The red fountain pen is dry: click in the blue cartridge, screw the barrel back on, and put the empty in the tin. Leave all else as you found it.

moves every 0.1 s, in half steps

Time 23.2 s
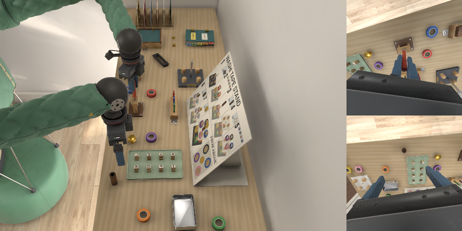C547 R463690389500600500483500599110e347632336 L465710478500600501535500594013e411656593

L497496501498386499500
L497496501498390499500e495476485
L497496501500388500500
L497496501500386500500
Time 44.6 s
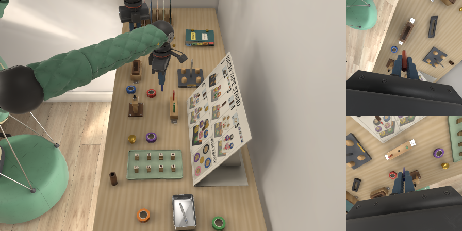C547 R490702478500600500478500402006e405628387 L465684528500600500596500529013e366591599

R395488499
R397496500
R408498500
R429500500
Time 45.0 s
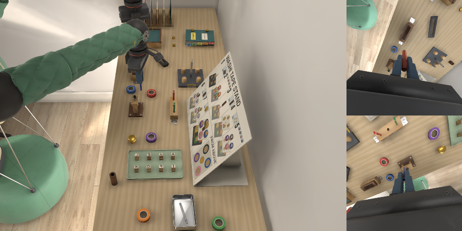C547 R470702478501600500478500402006e396625378 L465684528500600500596500529013e366591599

R451502500
R473506502
R488510502
hold
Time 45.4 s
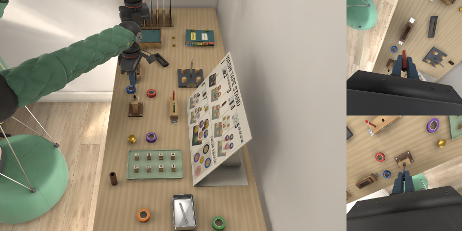C547 R465704478500600500478500402006e394625375 L465684528500600500596500529013e366591599

hold
hold
hold
hold
hold
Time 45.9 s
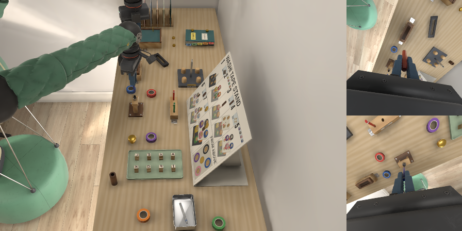C547 R465704478500600500478500402006e394625375 L465684528500600500596500529013e366591599

R497506501
R495512502e516518502
R495516502
R496518500
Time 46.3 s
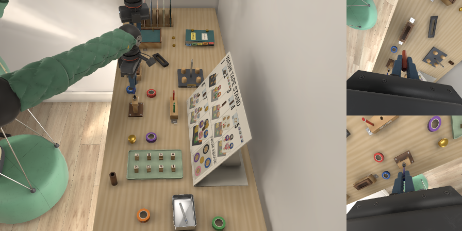C547 R465707478500600500478500402006e395627375 L465684528500600500596500529013e366591599

R497516501
R497512503
R497508503
R497506501
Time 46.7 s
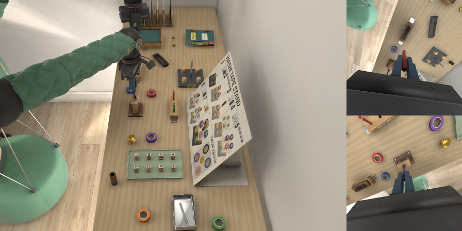C547 R464710478500600500478500402006e396627375 L465684528500600500596500529013e366591599

hold
R497500501
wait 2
R497506501
R497514501
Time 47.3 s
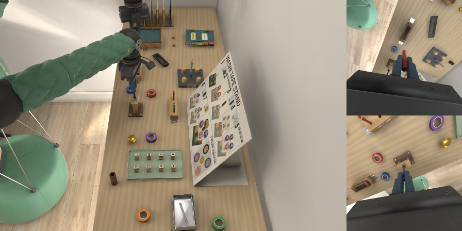C547 R464711478500600500478500402006e396628375 L465684528500600500596500529013e366591599

R497520501
R497520501
R497524501
R497526501
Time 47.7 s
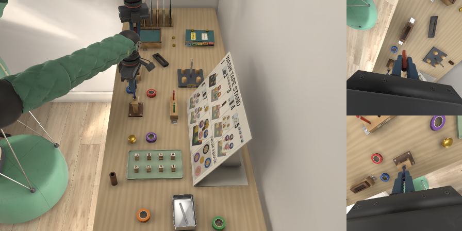C547 R464713478501600500478500402006e397628375 L465684528500600500596500529013e366591599

hold
hold
R497512501
R497506501
R497502501
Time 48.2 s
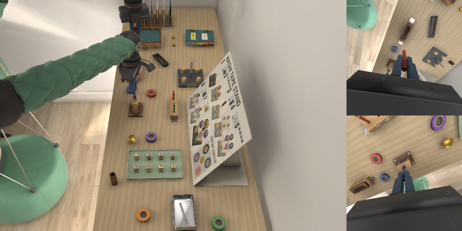C547 R464713478500600500478500402006e397629375 L465684528500600500596500529013e366591599

R497498501
R497494501
R497492501
hold
hold
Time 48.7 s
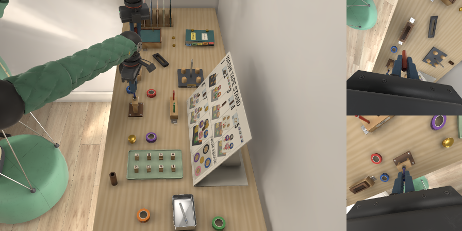C547 R465713478499600500478500402006e397628375 L465684528500600500596500529013e366591599

R497492501499500497524
hold
hold
R497494501500500500500
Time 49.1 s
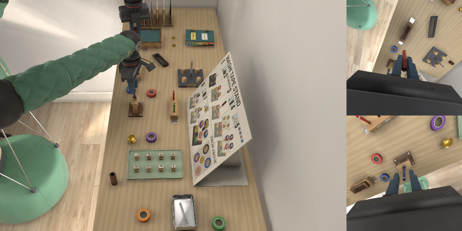C547 R465712478500600500478500402030e396628375 L465684528500600500596500529013e366591599

hold
R497498501
R497492501
R497480501
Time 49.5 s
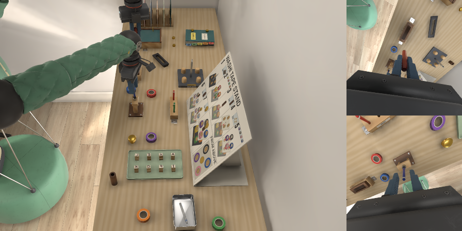C547 R464712478500600500478500402030e396628375 L465684528500600500596500529013e366591599

R497456501
R497430501
R503412499
R511398494
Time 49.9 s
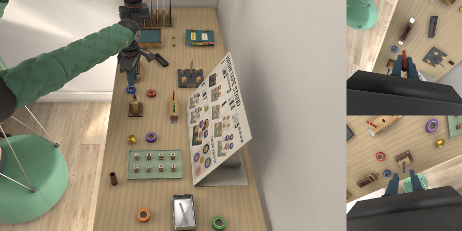C547 R465702478500600500478500402030e393624375 L465684528500600500596500529013e366591599

R525392486
R541400478
R558414467 L499498497500502500500
R573434458e522508520 L498496488500508500500
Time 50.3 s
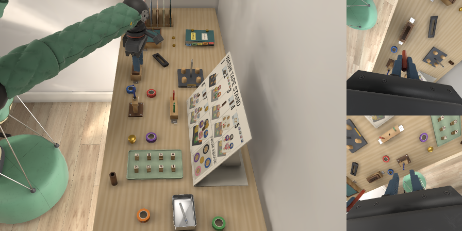C547 R474679473500600500478500402030e391619377 L465684528500600500596500528013e366591599

R584452450 L498494471501520498500
R590472447 L497494454501534498500e544538498
R592482448 L495492436500546500500e559552502
R588492451 L497490426499556502500
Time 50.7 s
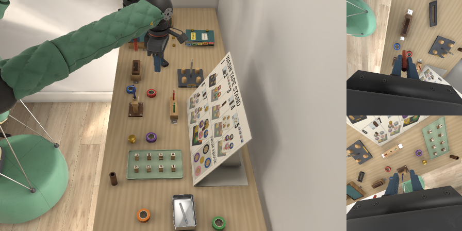C547 R491672462500600500478500402030e395621380 L465683520500600501599500510013e372596599

R574496458 L496488417500562500500
R554498466 L494490412498562499500
R535496477 L496488412498562499500
R520496488 L495488414500562500500
